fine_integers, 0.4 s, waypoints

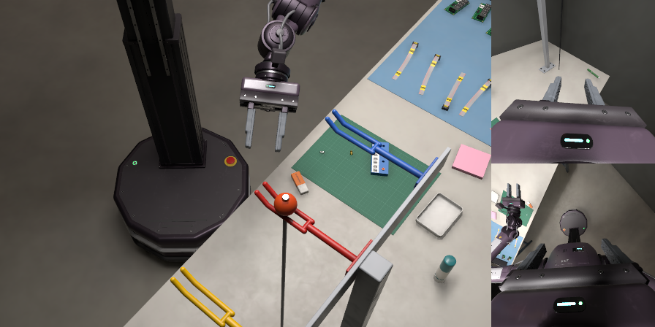R 307 -18 1641, 0 0 -100, 0 -100 0, 110. L 495 324 1172, 92 -14 -38, -11 -99 9, 45. Camera 1109 333 2026, -55 -4 -83, -1 100 -5
30732,-1750,164054,-31413,-1,39,11000,49488,32440,117162,25022,-702,16677,4546

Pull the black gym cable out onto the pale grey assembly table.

30697,-1674,164063,-31400,-2,30,11000,62453,32725,124535,27470,2782,15958,4546
